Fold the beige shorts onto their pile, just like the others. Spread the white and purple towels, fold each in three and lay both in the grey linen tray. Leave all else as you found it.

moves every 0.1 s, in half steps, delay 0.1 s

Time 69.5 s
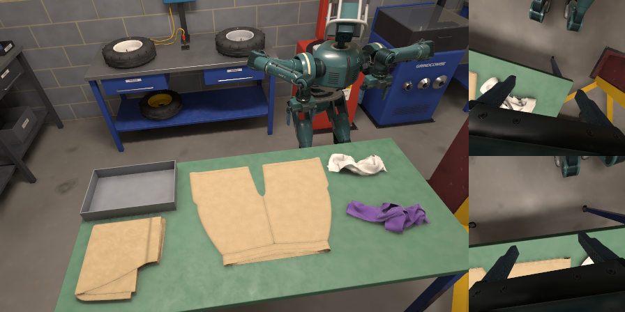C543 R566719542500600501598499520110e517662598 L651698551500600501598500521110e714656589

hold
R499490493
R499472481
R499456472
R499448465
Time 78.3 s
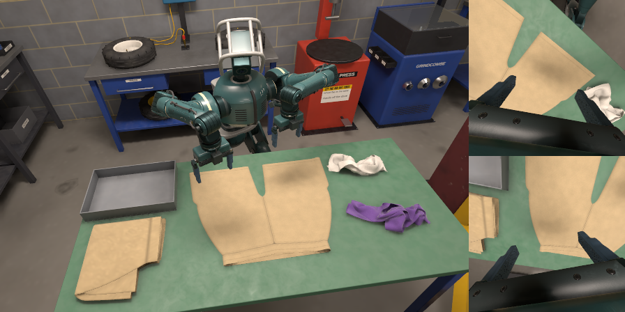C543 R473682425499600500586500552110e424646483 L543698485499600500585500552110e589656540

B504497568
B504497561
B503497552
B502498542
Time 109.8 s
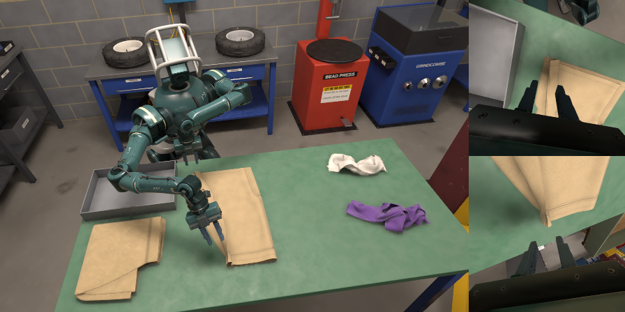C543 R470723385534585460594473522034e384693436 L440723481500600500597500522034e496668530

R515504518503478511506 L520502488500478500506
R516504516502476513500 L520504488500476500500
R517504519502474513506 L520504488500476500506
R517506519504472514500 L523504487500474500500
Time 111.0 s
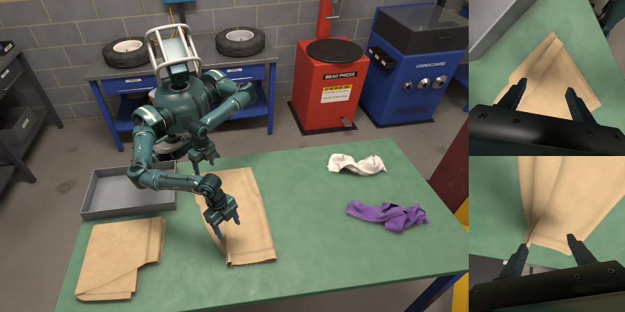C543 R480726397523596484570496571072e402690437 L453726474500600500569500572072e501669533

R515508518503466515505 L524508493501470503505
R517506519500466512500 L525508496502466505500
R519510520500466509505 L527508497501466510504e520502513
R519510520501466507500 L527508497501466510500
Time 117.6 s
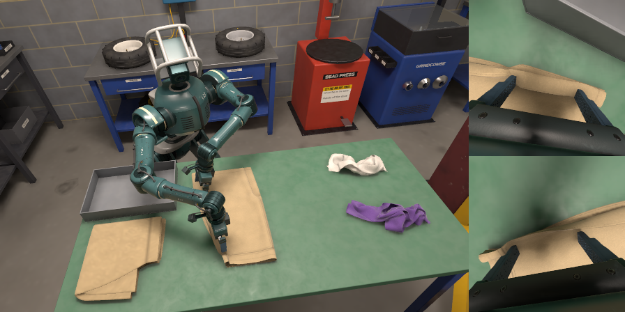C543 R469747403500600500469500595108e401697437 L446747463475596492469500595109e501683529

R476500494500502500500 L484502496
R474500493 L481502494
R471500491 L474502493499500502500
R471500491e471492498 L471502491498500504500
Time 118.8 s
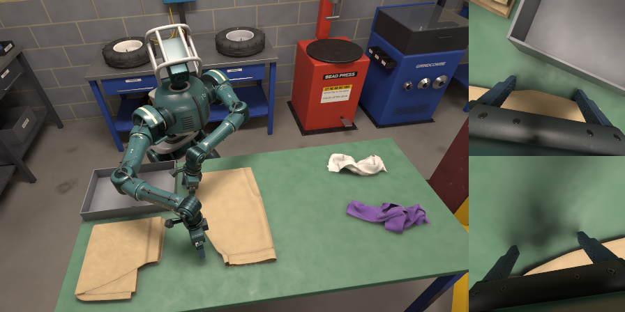C543 R449746398500600500470500595108e384696436 L431747458468594490470500595109e493688525

R490464497 L502464501501500498500
R498466499 L504466500
R502466501 L504470500502500496500
R502466501 L506470501
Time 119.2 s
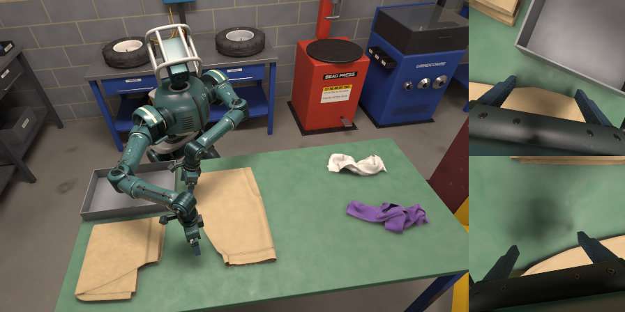C543 R447739397500600500470500595108e383694436 L431739459468594490470500595109e492684525

R499466502 L507472504502500496500
R499466502 L510472503500500496500
R500466500 L511474501
R502466501 L512476502501500498500
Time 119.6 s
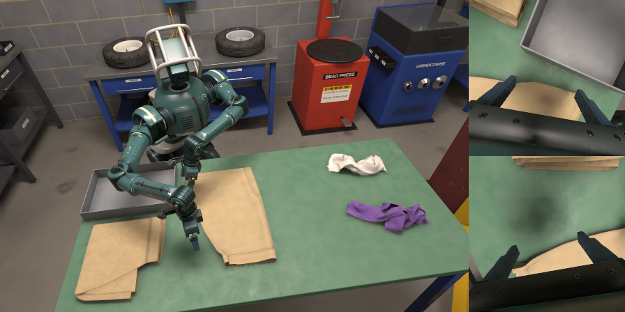C543 R447731397500600500470500595108e384691436 L433733459471595491470500595109e492680525

R503468504 L512478502502500496500
R503468504 L512478502
R502468501 L512480502501500498500
R502470501 L514482503501500498500
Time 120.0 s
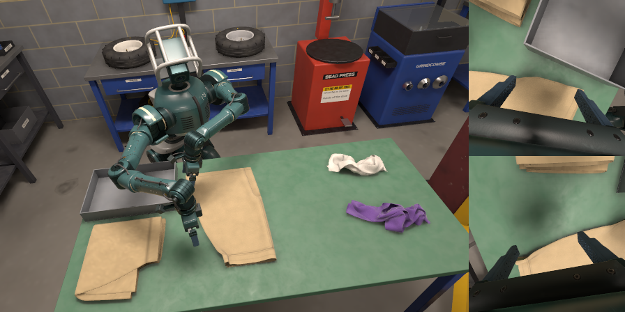C543 R447724398500600500470500595108e385688436 L436728459473596491470500595109e493677526

R502472501 L512484502501500498500
R501474503 L512486502501500498500
R501478503 L511486501499500497500
R504480502 L509488500499500497500
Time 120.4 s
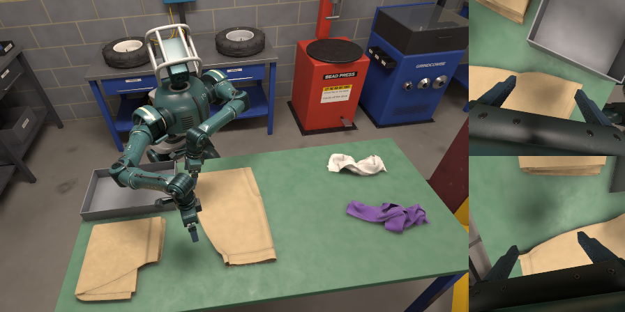C543 R448718398500600500470500595108e387686436 L439724460474596492470500595109e494675527

R502488501 L506494501501500498500
hold
hold
hold
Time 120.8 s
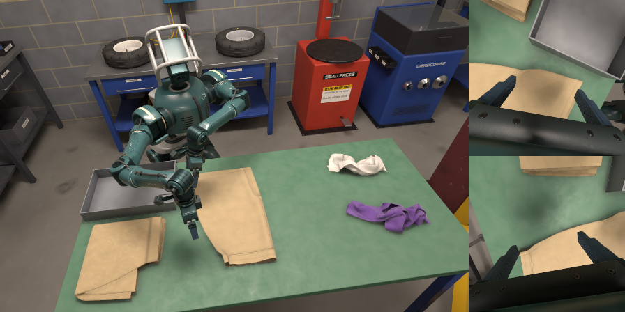C543 R448715398500600500470500595108e388685436 L440722460475597492470500595109e494674528

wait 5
R503500499 B500500498
R509500500500498500500 L504500500500498500500 B500501495
R512500502500496500500 L507500499500496500500 B501502492
R517500502500496500500 L509500500500496500500 B502503491
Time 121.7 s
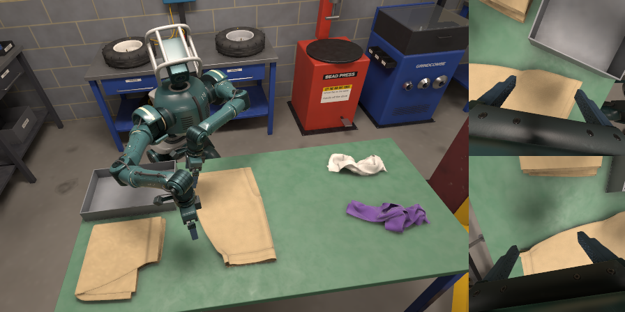C543 R448715398500600500470500595108e388685436 L440722460475597492470500595109e494674527

R520500502500494500500 L509500500500496500500 B502504489
R521502503500494500500 L511500501500494500500 B502505486
R525500505500494500500 L512500502500492500500 B503505484
R530500503500494500500 L513500501500492500500 B503505483
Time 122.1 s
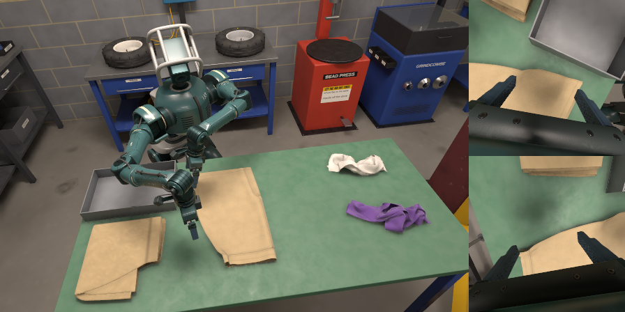C543 R448715398500600500469500595108e389685438 L440722460475597492469500595109e496674526

R533500502500492500500 L514500499500494500500 B503506481
R532500504501492498500 L515498502500492500500 B504507479
R534500505501492498500 L517500502500492500500 B504507479
R537502504500490500500 L518500501500492500500 B504507478
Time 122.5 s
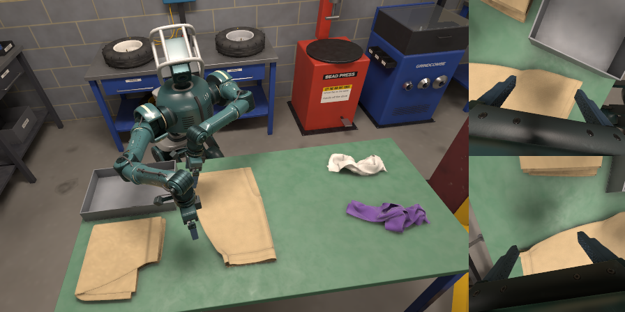C543 R448715398500600500470500595108e391684441 L440722460475597492470500595109e499674523

R538500505498490499500 L518500501500490500500 B504507477
R538500505498490499500 L517500502500490500500 B504508476
R538500505500492500500 L517500502500492500500 B504508477
R537500504500492500500 L518500501500490500500 B504507477
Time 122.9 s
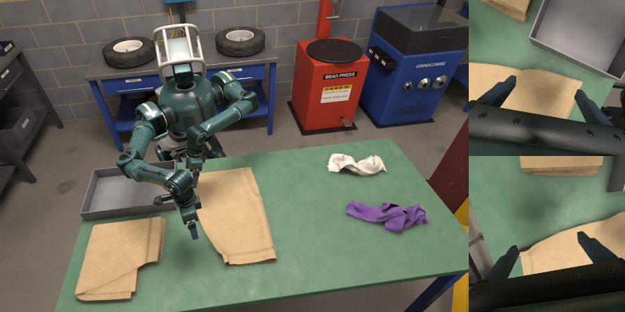C543 R448715398501600500469501595108e393683444 L440722460475597492469500595109e503673520

R537500504500490500500 L518500501500490500500 B504507477
R535500503500490500500e531488506 L516500500500492500500 B504507478
R536500506500492500500 L517500502500492500500 B504507479
R532500504500492500500 L515500502500492500500 B503506480
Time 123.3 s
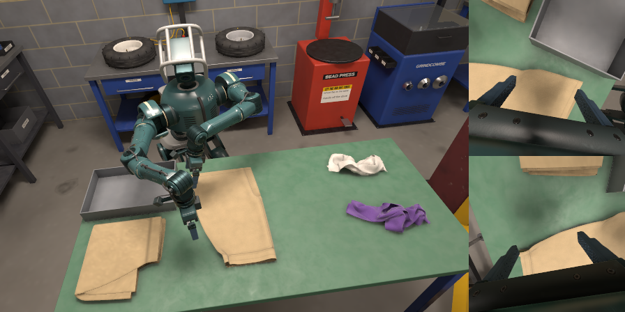C543 R448715398501600500469500595108e396682448 L440722460475597492470500595109e507672517

R529500502500494500500 L513500501500492500500 B503506482
R528500504500494500500 L512500502500494500500 B503505483
R526500503500494500500 L512500502500496500500 B503505485
R520500502500494500500 L510500499500494500500 B502504487
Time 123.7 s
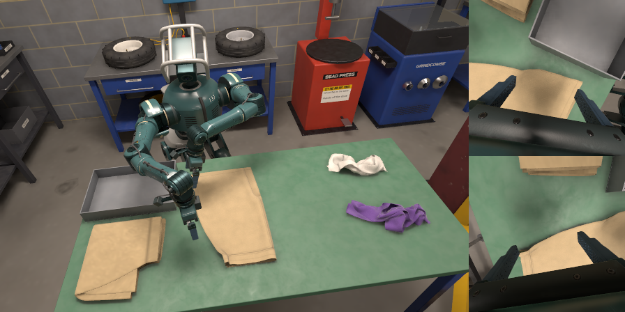C543 R448715398500600500470500595108e398681451 L440722460475597492470500595109e510672514

R517500502 L507500499 B502504489
R514500503500498500500 L506498501500498500500 B501503491
R511500501500498500500 L504500500500498500500 B501502494
R506500501500498500500 L502500501500498500500 B501501496
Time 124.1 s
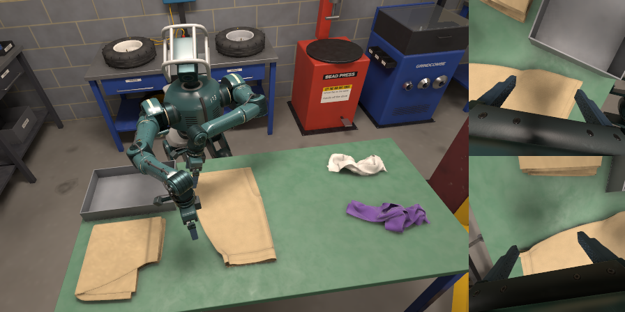C543 R448715398500600500470500595108e400681453 L440722460475597492470500595109e511671512

hold
hold
hold
R501500510500502500497 L523500496501502498497
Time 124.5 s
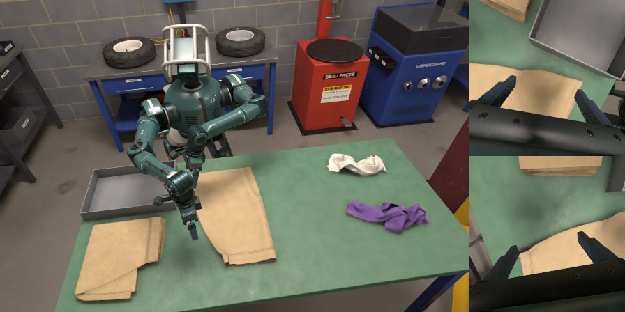C543 R448715398500600500470500595108e400681453 L440722460475597492470500595109e512671511

R502500522500504500491 L547500494501504494491
R502502529500504500500 L563502494501504494500
R504502534500504500493 L567502494502504492493
R505504537500506500500 L574502490503506490500
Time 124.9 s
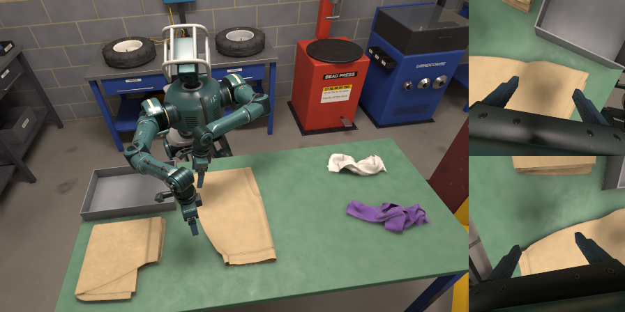C543 R448715402500600500472500596099e396682452 L448722459478597493472500596100e516671512

R504508539500508500492 L577502490503506490492
R505510541500508500500 L579502489501506489500
R507512545502506501492 L582502488501508489491
R506514547502506501500 L580502487502508488500
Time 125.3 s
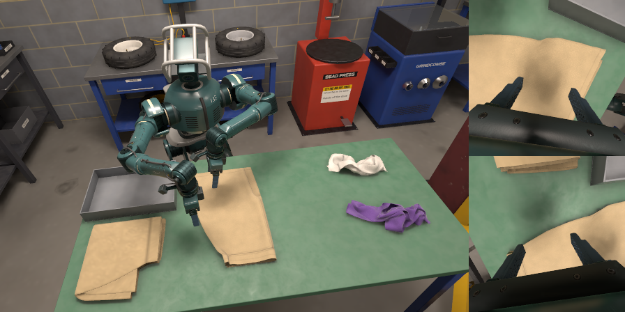C543 R449717411500600499477501597084e390684452 L465723457485599496476501597085e523672515

R506516547500508500491e474502502 L578504486504508489492
R506518547501508498500e477500501 L575504484504506489500
R508520548503508499492e481506501 L569506486502506488492
R509524546502508501500 L565506486502508488500
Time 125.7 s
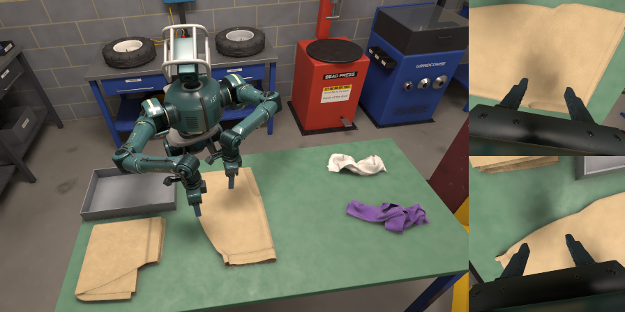C543 R451720421500600499482501598067e385686452 L482724454493600499482500598068e527672517

R508526543500506500500 L561510485501508489500
R506532542 L554520484
R506540540500500500497 L545532484501500498496
R507546538 L538544485
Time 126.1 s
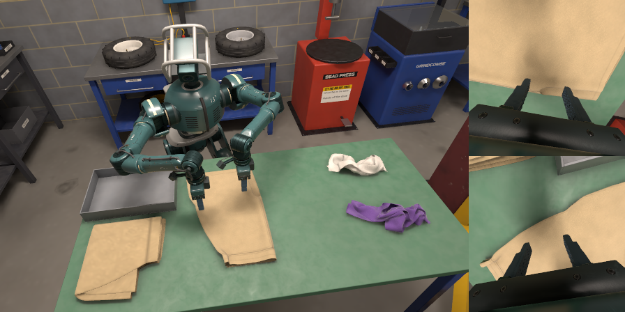C543 R452726431500600500487500599059e382689452 L495726451500600500487500599060e529674518

R506548535 L532552488
R505546528 L528550490
R504540523 L524542490
R502524513 L513524493
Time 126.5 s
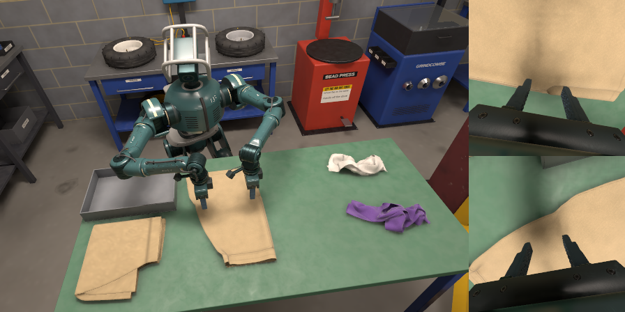C543 R454737439500600500487500599056e380694452 L503737448500600500487500599056e531680517

R502508505
L500500500
hold
hold
hold
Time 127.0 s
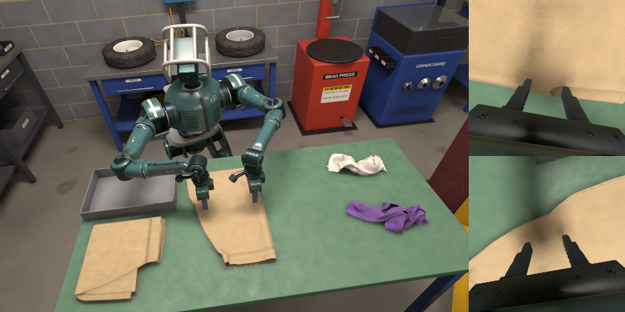C543 R454740440500600500486500599056e380695452 L505740447500600500487500599056e531682517

R500498500
R501498498
hold
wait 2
R502510501 L496510500
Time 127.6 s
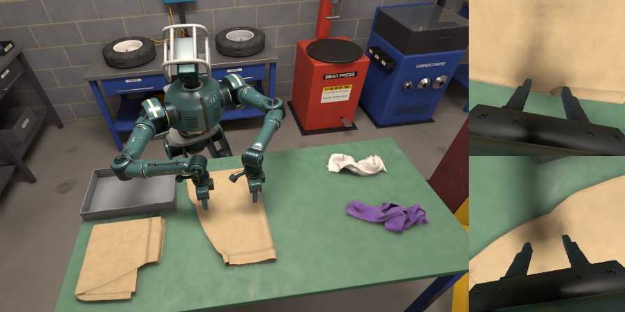C543 R454740440500600500486500599056e380695452 L505740447500600500487500599056e532682517

R504518502500502500500 L492520498
R504522502 L490524497
R502522501 L489522499
R503522499 L489522499
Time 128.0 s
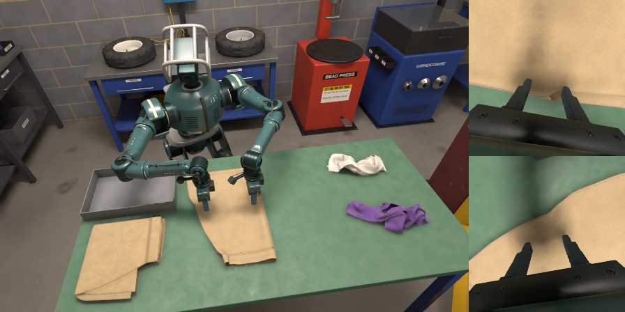C543 R455743441500600500487500599056e381696452 L503743447500600500487500599056e531683516

R503520499 L490522497
R502514501 L495514497
hold
hold
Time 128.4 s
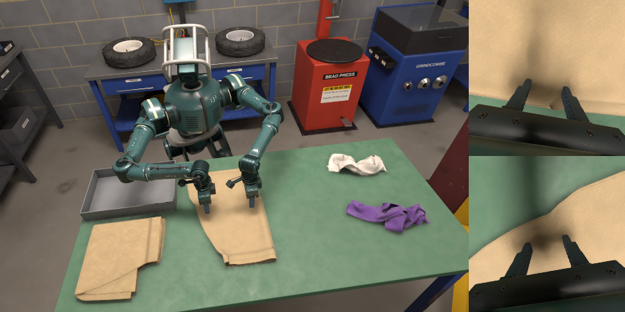C543 R455747441500600500487500599056e381698452 L501747446500600500487500599056e530685515

hold
L500502500
R500504500 L500504500
R500508500 L500508500
R500510500 L500510500
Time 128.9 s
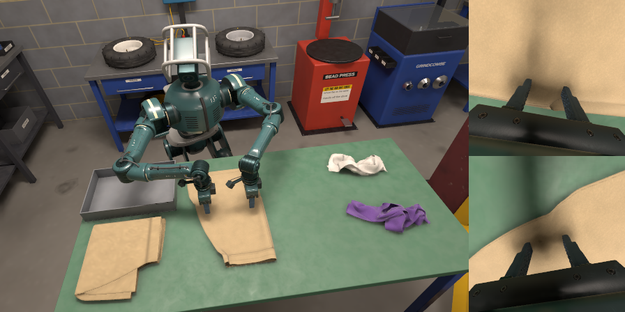C543 R455747441500600500487500599056e381699452 L501748446500600500487500599056e530686515

R500508500 L500508500
R500508500502500501497 L500508500
R500510500 L500510500
R500510500
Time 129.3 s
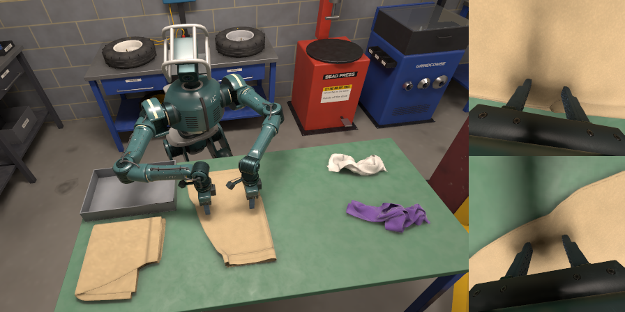C543 R455749441500600500487500599053e381699452 L501749446500600500487500599056e530686515

R500512500
R500512500500500500500 L500510500500502500500
R500510500500500500496 L500510500500502500494
hold
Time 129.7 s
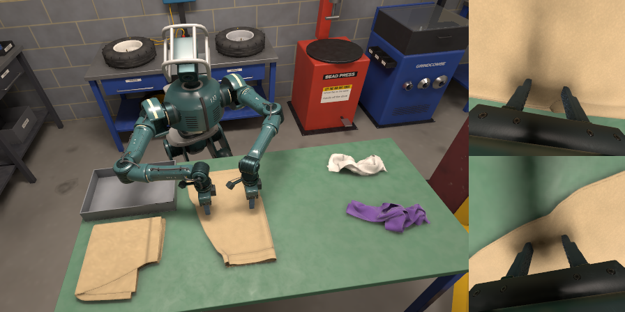C543 R455749441500600500487500599050e381700452 L501749446500600499487501599056e530686515

hold
hold
R498510499502500501494 L500510500500500500494
hold
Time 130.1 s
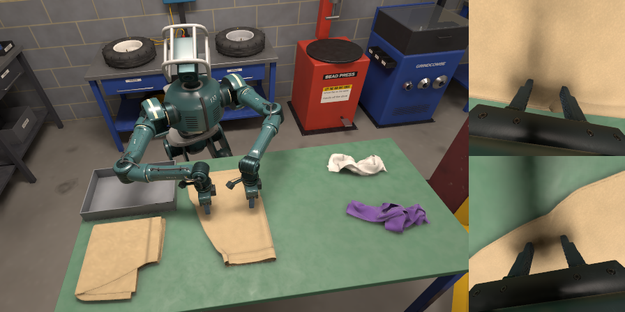C543 R455749441500600500487500599046e381700452 L501749446500600500487500599046e530686515

hold
R500508500500500500500
R500510500500500500494 L500508500500500500494
hold
L500510500
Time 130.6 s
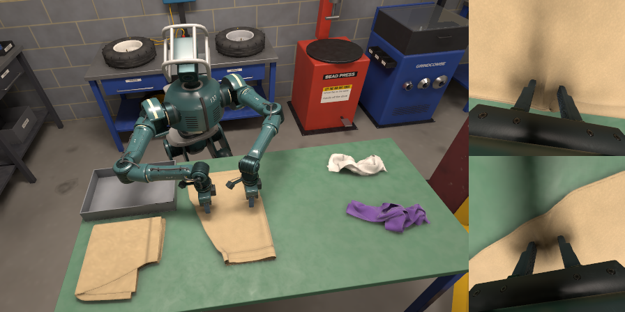C543 R455749441500600500487500599039e381700452 L501749447500600499487501599039e530686515

hold
R498510499502500501494 L500510500502500501494
hold
hold
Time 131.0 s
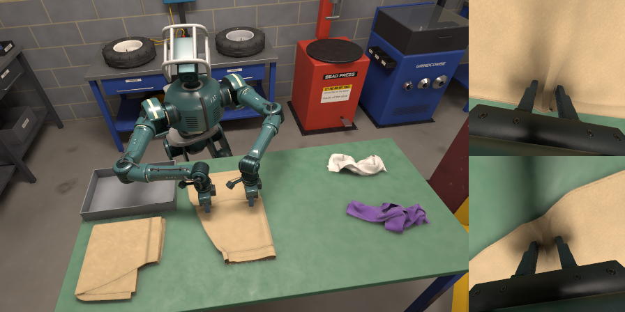C543 R455749441500600500487500599033e381700452 L501749447500600500487500599034e530686515

hold
R498510499500500500494 L501510498500500500494
hold
hold
hold
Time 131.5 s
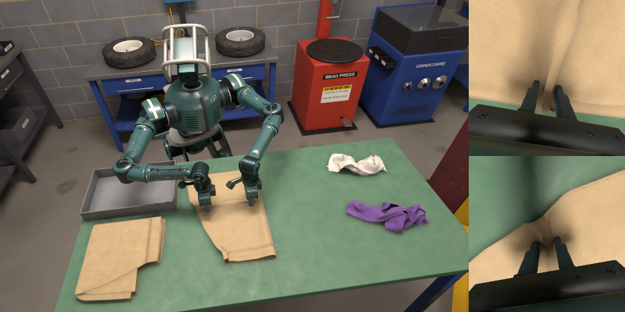C543 R455749441501600500487500599028e381700452 L501749446500600499487501599028e530686515

R500512500501500503494 L500510500501500498494
hold
R500510500
hold
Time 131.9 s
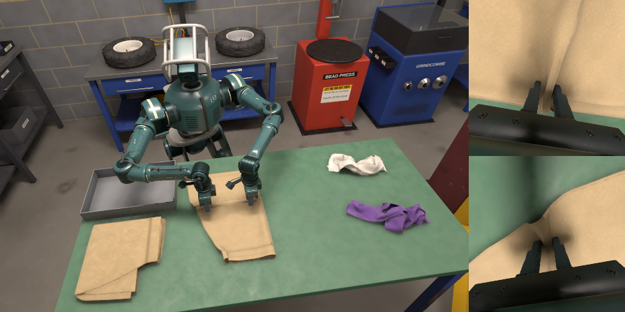C543 R455749441500600500487500599023e381700452 L501749446500600499487501599023e530686515

R500510500500500500493 L500510500502500501493
hold
R498512499502500501500
hold
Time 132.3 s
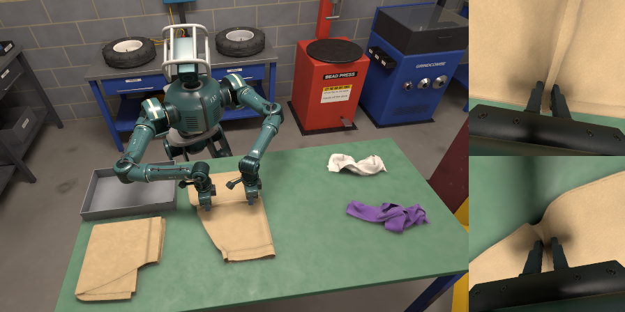C543 R455749441500600499487501599017e381700452 L501749446500600500487500599017e530686515

R497510501502500501493 L502510501500500500494
hold
hold
hold
R498512499502500501495 L500510500503500499493
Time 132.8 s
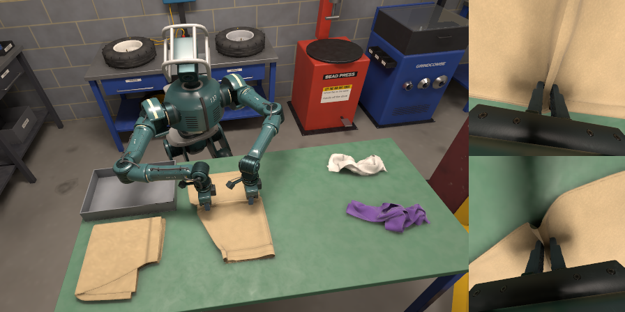C543 R455749441501600500487500599012e381700452 L501749446500600499487501599014e530686515

hold
hold
R499510497 L502512501
R499510497499500502495 L502512501500502500494
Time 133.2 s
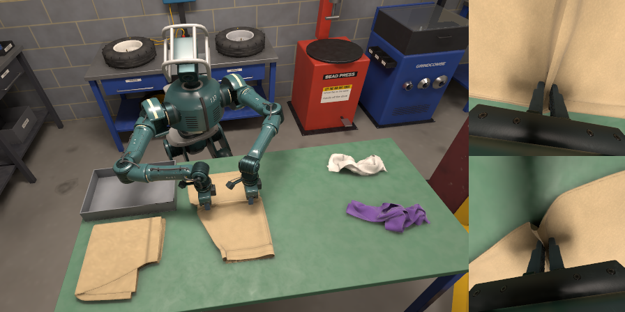C543 R455749441501600500487500599009e381700452 L501749446500600499487501599012e530686515

R498510499499500502495 L500510500
hold
R496512498 L502510501503500499500
hold
R498510499
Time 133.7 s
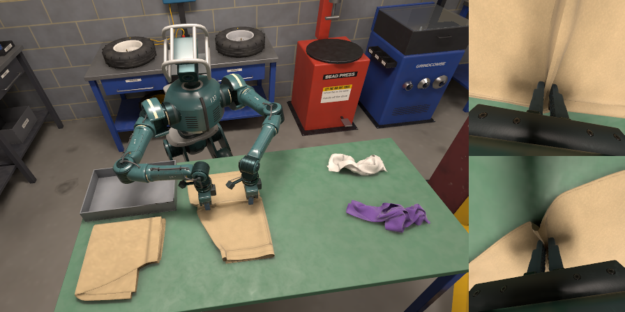C543 R455749441500600499487501599007e381700452 L501749446500600499487501599012e530686515

hold
hold
L500512500
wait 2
R498500499 L502500501
R498488499 L502488501
R498474499502500501500 L502474501
R498464499 L499464502
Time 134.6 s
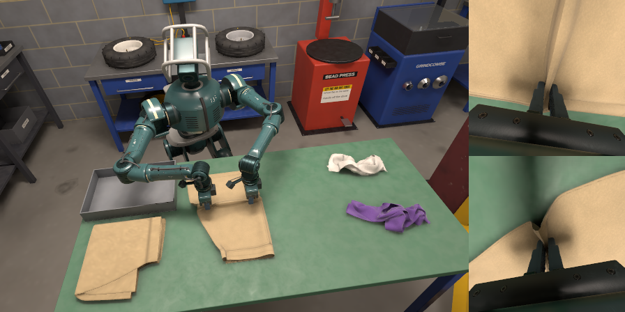C543 R455748441500600500487500599007e381699452 L501748446500600499487501599011e530686516

R498458499 L500458500
R500456500 L500456500
R500454500 L502454501
R500454500 L502454501
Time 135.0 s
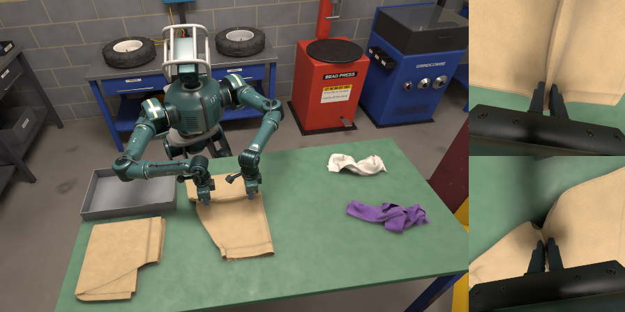C543 R455739440500600500487500599007e382696452 L501739446500600500487500599011e530682516

R500454500 L500454500
R501454498502500501500 L500456500
R498458499e502474501 L500458500
R500462500e504468502 L500462500502500501500
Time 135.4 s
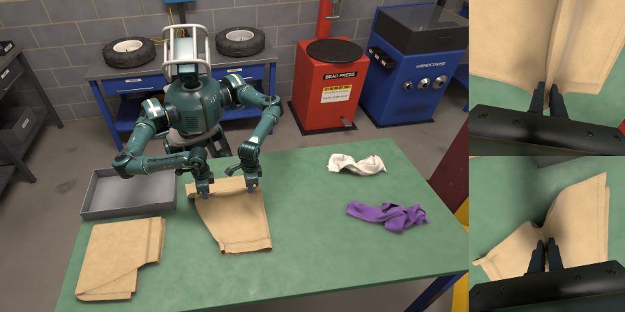C543 R455729440500600501487499599007e383691452 L501729446500600500487500599011e529677516

R500468500e498468504 L500466500
R500476500e501476503 L502474501
R500484500e499486502 L500484500
hold
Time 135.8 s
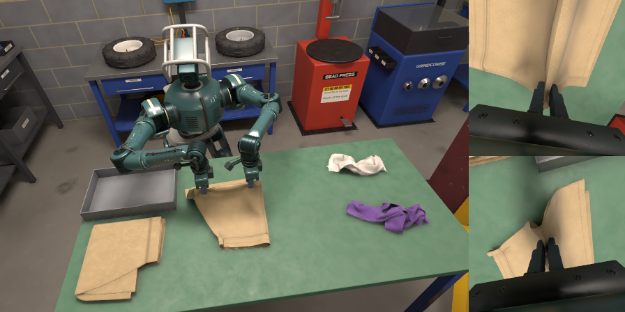C543 R455722440500600501487499599007e383685452 L501722446499600500487500599011e527674516

hold
hold
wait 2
R500484500e501482503 L500484500
R499466502e499464506 L500466500
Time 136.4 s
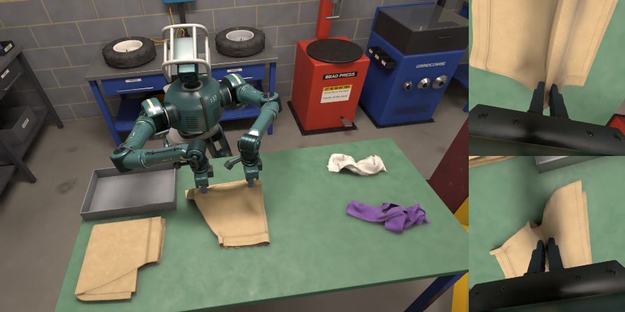C543 R455721440500600501487499599007e383684452 L501721446500600500487500599011e527673516

R499454502e501462507 L501452503
R499450502e502462508 L501450503501500498500
R500446500e506458510 L500446500
R499444502500498500500e504452514 L500444500
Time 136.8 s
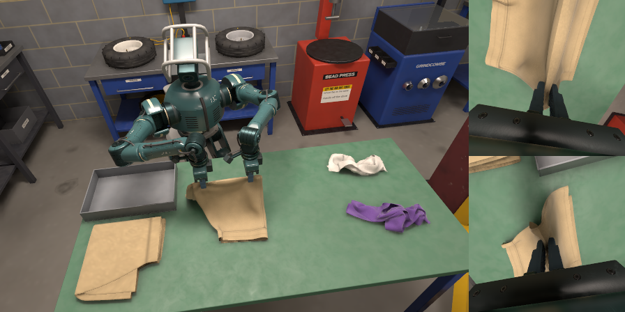C543 R455712440500600501488499599007e384677454 L501712446500600501487499599011e524669517

R499442502e505448516 L499444502
R501444503e505452516 L499444502
R500448500e507458516 L499448502
R500452500498500499500e506466515 L501452503498500499500
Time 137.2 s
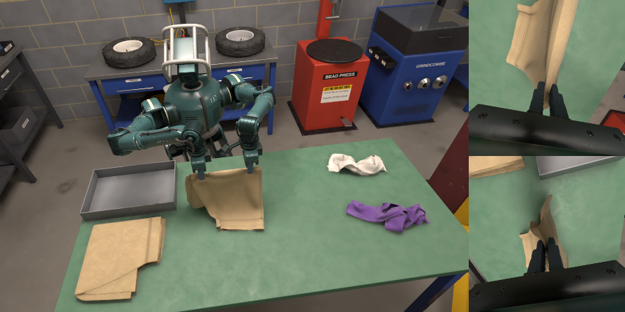C543 R455700441500600501487499599007e385666457 L501700447500600501487499599011e519664516

R503456499494494499500e505468516 L502458501495496497500
R505462498492490498500e502466517 L504460502490490497500
R509464496489486496500e504472514 L504464505489486496500
R513466493487484495500e504482509 L510466508487484495500
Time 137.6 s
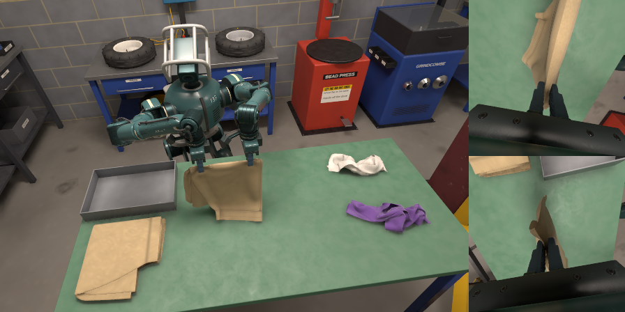C543 R456690440501600497483503599007e386658460 L501690447502600497484504599011e517660518

R517468494487484495500 L512468511486484497495
R522468494486482497500 L515468515486484497495
R526472494486482497500 L518472517487484495495
R527476492487484495500 L517476519487484495500
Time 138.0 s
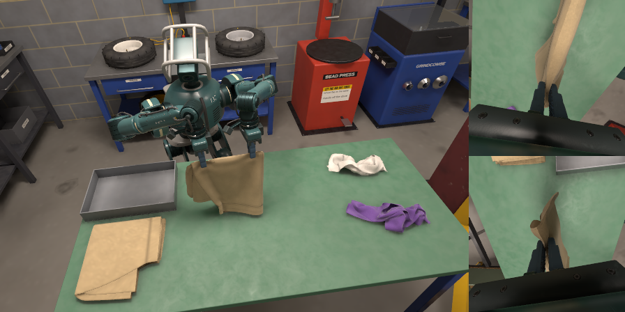C543 R460683439505599487471513595007e388655462 L504683449506599487472514595009e523655523

R528480490487486495500 L519480520489486496500
R527482492487486495500 L519484520489488496500
R527488492489486496500 L519488520490488497500
R524490493490488497500 L517490519490488497500
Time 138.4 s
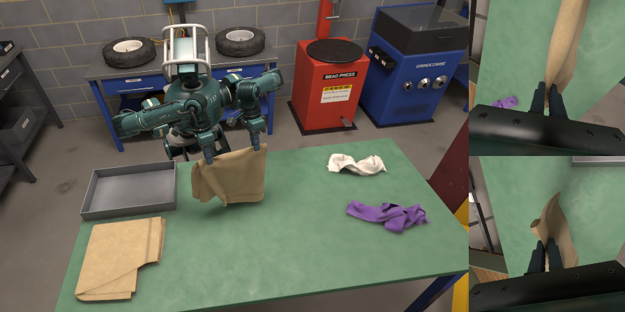C543 R466679437510597479462523589007e392653463 L508679453511597479463524590009e529651530

R522494494490490497500 L514492517492490498500
R519496494492492498500 L512496516494492499500
R511498497 L509498509496494500500
R503498499498498499500 L504498502498498499500
